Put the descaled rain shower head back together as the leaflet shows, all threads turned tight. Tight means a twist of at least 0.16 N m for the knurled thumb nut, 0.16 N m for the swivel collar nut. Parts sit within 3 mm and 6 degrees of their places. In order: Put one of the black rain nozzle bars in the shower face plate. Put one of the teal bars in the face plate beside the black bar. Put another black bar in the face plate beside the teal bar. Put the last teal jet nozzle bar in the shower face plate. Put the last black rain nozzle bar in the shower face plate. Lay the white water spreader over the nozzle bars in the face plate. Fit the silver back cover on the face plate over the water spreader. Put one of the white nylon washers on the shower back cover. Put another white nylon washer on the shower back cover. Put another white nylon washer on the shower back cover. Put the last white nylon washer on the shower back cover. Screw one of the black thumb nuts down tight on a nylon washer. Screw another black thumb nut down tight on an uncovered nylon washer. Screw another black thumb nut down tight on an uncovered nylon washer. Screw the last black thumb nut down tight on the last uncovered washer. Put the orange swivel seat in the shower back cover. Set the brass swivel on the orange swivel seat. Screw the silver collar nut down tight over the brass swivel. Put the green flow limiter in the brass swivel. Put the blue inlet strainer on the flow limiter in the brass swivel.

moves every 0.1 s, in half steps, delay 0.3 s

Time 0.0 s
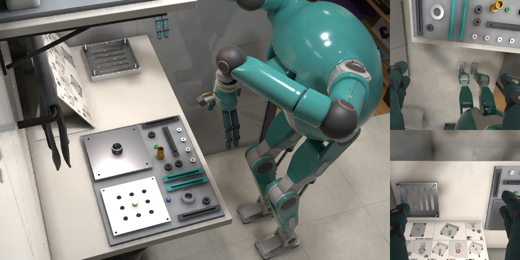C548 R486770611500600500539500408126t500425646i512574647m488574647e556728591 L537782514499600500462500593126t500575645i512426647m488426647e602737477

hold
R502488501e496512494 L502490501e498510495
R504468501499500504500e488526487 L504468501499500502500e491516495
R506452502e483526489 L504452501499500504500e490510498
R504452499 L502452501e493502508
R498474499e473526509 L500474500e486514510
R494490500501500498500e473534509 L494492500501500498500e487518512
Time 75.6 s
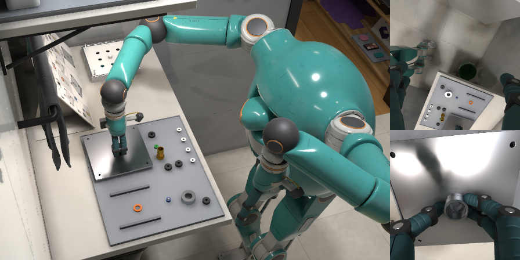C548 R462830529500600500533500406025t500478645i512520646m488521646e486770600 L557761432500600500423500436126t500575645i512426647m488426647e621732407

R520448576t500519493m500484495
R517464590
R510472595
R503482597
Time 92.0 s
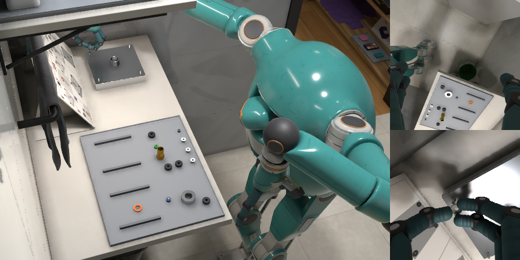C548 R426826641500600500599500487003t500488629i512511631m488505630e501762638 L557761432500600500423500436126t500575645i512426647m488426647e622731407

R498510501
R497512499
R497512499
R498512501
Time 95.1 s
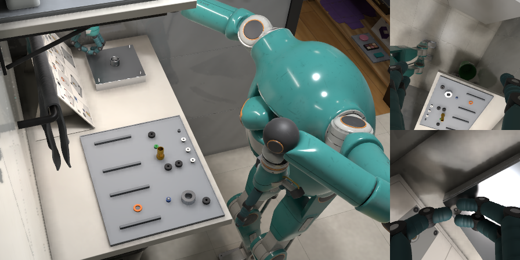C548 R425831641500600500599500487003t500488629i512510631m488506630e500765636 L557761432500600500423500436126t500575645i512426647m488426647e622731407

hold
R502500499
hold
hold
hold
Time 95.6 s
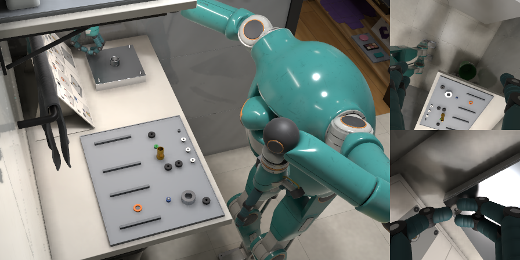C548 R425831641500600500599500487003t500488629i512510631m488506630e500765636 L557761432500600500423500436126t500575645i512426647m488426647e622731407

hold
hold
R501500502
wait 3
R500502500
R498506501
R498510501
R500510500
R501508502
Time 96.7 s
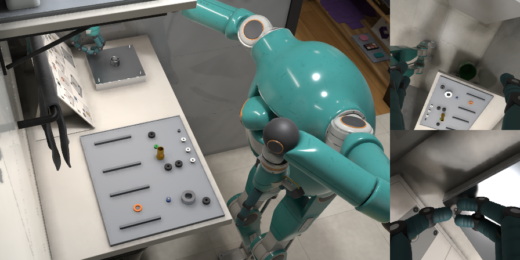C548 R426831641500600500599500487003t500488629i512510631m488506630e500765636 L557761432500600500423500436126t500575645i512426647m488426647e622731407

hold
R500500500
hold
hold
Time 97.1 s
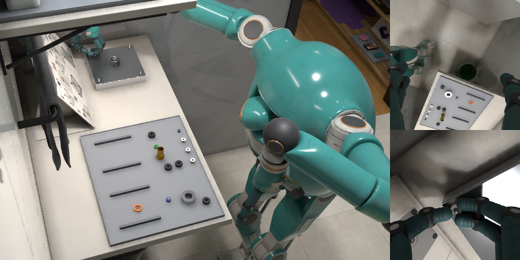C548 R425833641500600500599500487003t500488629i512510631m488506630e500766636 L557761432500600500423500436126t500575645i512426647m488426647e622731407

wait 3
R500500500500498500500m500500501
Rt500501499i500499499
Rt500499500i500501500m500501500
R500496500t500498500i500502500m500502500
R500484500t500496500i500504500m500504499
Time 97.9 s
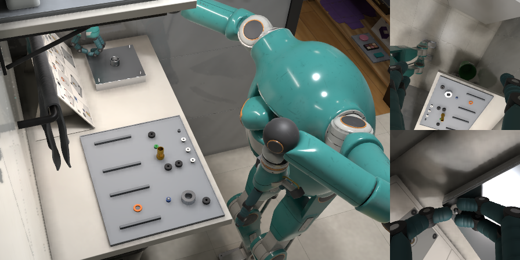C548 R425833641500600500599500488003t500488629i512510631m488506630e500766636 L557761432500600500423500436126t500575645i512426647m488426647e622731407

R503470497t500495500i500505500m500505500
R521466477500494500500i500505500m500509500
R543468451500488500500m500507501
R565478430499482498500
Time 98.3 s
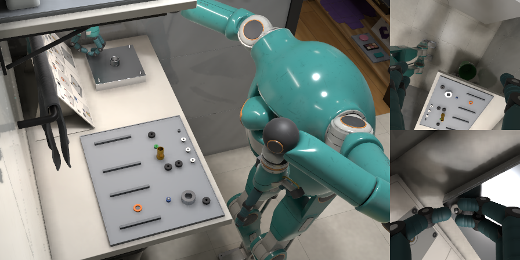C548 R425832641500600500599500488007t500486629i512512631m488508630e500765636 L557761432500600500423500436126t500575645i512426647m488426647e621731407

R577486415499478498500
R583492408499476498500
R583496408497476499500
R581498409497476499500
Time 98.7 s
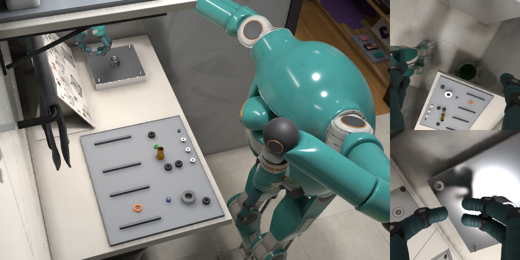C548 R434825632500600501600500496017t500482629i512517631m488516630e507758645 L557761432500600500423500436126t500575645i512426647m488426647e622731407

R581500409499476498500
R581500409499476498500
R579500410497476499500
R579500410497476499500
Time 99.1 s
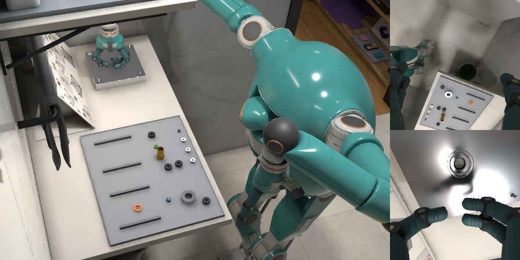C548 R451824613500600501599500513017t500482629i512517631m488516630e514751651 L557761432500600500423500436126t500575645i512426647m488426647e621731407

R579502410499478498500
R580504412499478498500e476512481
R582504411499476498500
R581504409499476498500
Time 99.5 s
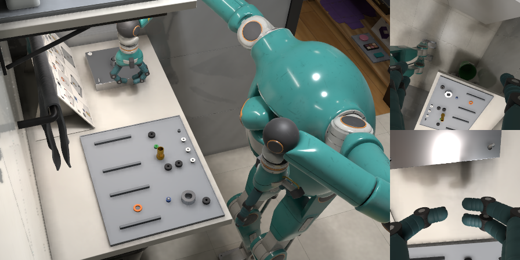C548 R469824593500600500595500531017t500482629i512517631m488516630e515751651 L557761432500600500423500436126t500575645i512426647m488426647e621731407

R579506410499476498500
R579506410498476501500
R580510412500476500500
R579514414499478498500e444544414
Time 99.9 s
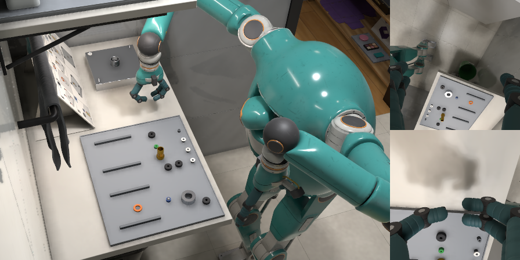C548 R486825574500600501589500547017t500482629i512517631m488516630e507755645 L557761432500600500423500436126t500575645i512426647m488426647e622731407

R575516416499478498500e449544406
R559522435500484500500e464542417
R542524454500490500500
R522518479
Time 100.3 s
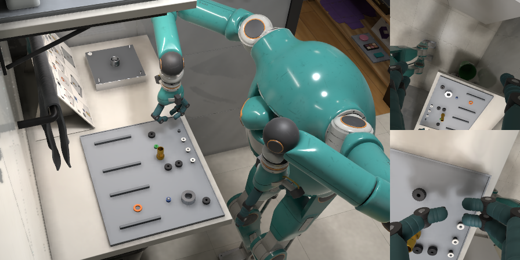C548 R505827553500600500578500563017t500482629i512517631m488516630e493768624 L557761432500600500423500436126t500575645i512426647m488426647e621731407

R506506493
hold
hold
R502516499
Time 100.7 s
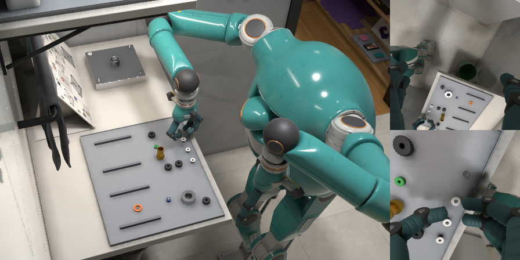C548 R513831545500600501573499568017t500482629i512517631m488516630e490772616 L557761432500600500423500436126t500575645i512426647m488426647e621731407

R502530499498500501500
R502534499
R500528500
R500516500
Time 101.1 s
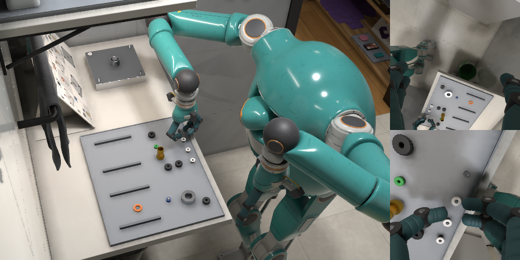C548 R513832545500600501574500568017t500482629i512517631m488516630e490773616 L557761432500600500423500436126t500575645i512426647m488426647e622731407

hold
R500500500
hold
Rt500505500i500495499m500496500
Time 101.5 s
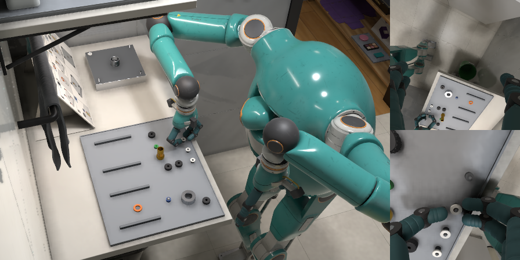C548 R513838545500600500574500568017t500482629i512517631m488516630e491777616 L557761432500600500423500436126t500575645i512426647m488426647e622731407

Rt500506500m500495500
Ri500495500
Rt500504500i500495500m500495500
Rt500501500i500495500m500495500
Rt500498500i500501500m500495500
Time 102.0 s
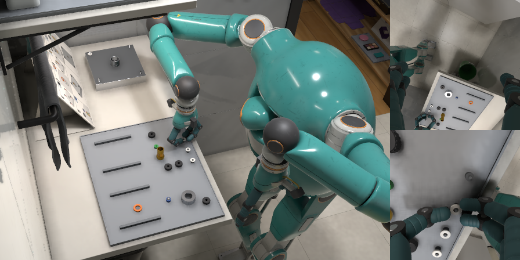C548 R513838545500600500574500568008t500487629i512513630m488512630e491777616 L557761432500600500423500436126t500575645i512426647m488426647e622731407

Rm500495500
Rt500501499i500499499m500500499
Rt500503499i500497499m500500499
hold
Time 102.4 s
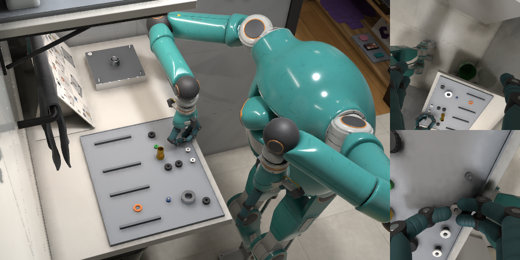C548 R513838545500600500574500568006t500486630i512512631m488507631e491777616 L557761432500600500423500436126t500575645i512426647m488426647e622731407

hold
R500494500
R500484500
R500476500i500497499
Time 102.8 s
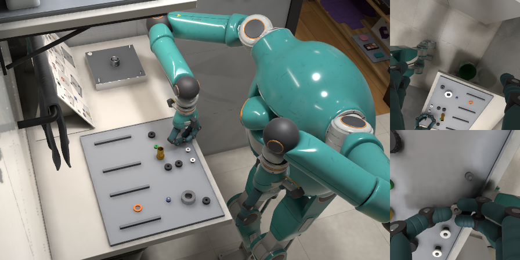C548 R513838544500600500574500568004t500488629i512511630m488507630e491777616 L557761432500600500423500436126t500575645i512426647m488426647e622731407

R498472505t500502499
R485466529
R472462560
R459466589
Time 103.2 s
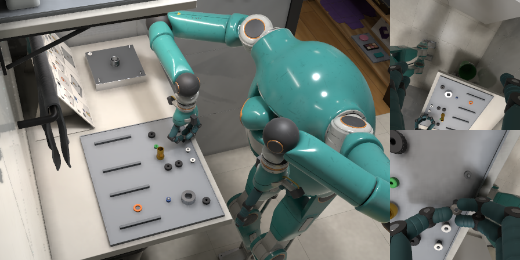C548 R513834545500600500574500568003t500488629i512510631m488507630e491775616 L557761432500600500423500436126t500575645i512426647m488426647e622731407

R453474606
R450480611
R450484611
R447486612502500499500
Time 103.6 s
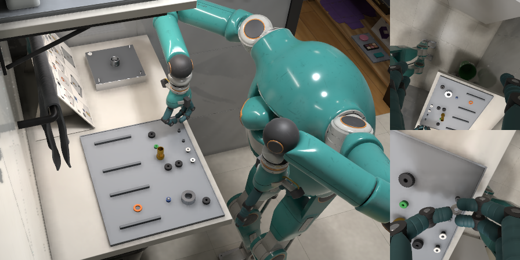C548 R505826562500600500574501568003t500488629i512510631m488507630e500762637 L557761432500600500423500436126t500575645i512426647m488426647e622731407

R449488612
R447490612
R447492614500500500500
R449492612
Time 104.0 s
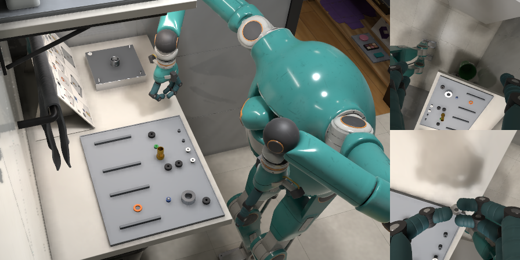C548 R494823586500600500574500568003t500488629i512510631m488507630e520746653 L557761432500600500423500436126t500575645i512426647m488426647e622731407

R449492612
R447494612e533478507
R449498612
R449498612
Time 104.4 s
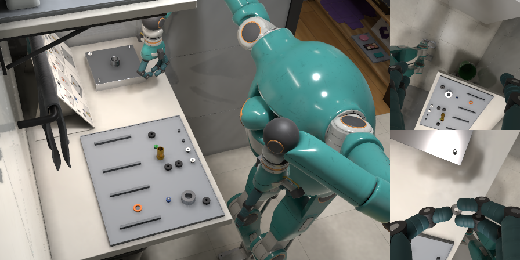C548 R482821610500600500574500568003t500488629i512510631m488507630e533734657 L557761432500600500423500436126t500575645i512426647m488426647e622731407

R449502612
R447506612
R451512607
R462518585m500499500
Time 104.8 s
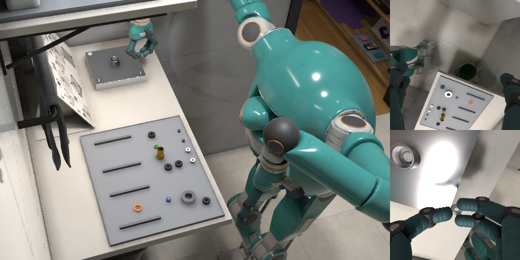C548 R473821632500600500574500568003t500488629i512510631m488507630e536732658 L557761432500600500423500436126t500575645i512426647m488426647e622731407

R473522559t500503499
R485516529
R495506508t500502499
R500500500
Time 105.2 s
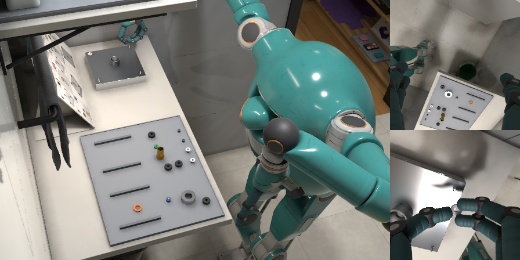C548 R463824652500600499574500568003t500488629i512510631m488507630e532736658 L557761432500600500423500436126t500575645i512426647m488426647e622731407

hold
hold
hold
hold
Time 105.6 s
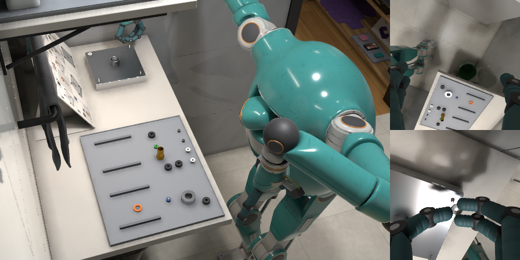C548 R462825654500600500573500568003t500489629i512511631m488506630e531738658 L557761432500600500423500436126t500575645i512426647m488426647e622731407

hold
hold
hold
hold
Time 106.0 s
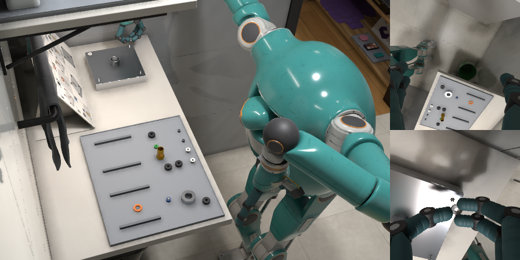C548 R462825654500600500574500568003t500489629i512511631m488506630e531738658 L557761432500600500423500436126t500575645i512426647m488426647e622731407

hold
hold
hold
R497504499
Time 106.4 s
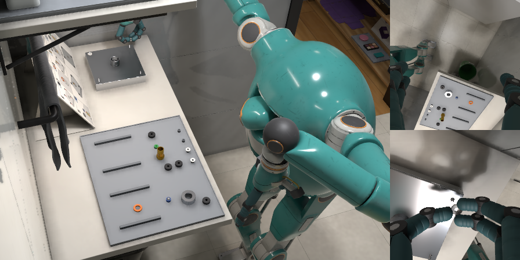C548 R462825654500600500574500568003t500489629i512511631m488506630e531738658 L557761432500600500423500436126t500575645i512426647m488426647e622731407

R497508499
R497510499
R497510499
R497510497
